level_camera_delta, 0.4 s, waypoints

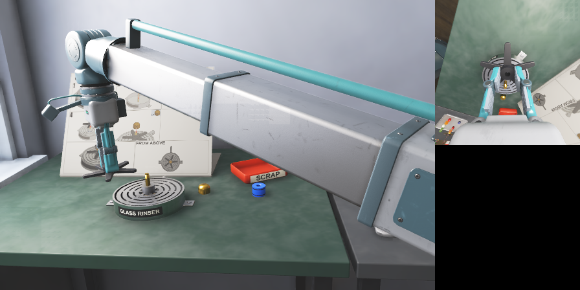R -239 249 735, 1 100 0, -51 0 86, 28. Base. Camera 362, -2 29 96, 100 6 0

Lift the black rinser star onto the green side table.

R435565471500500500472 B500500500
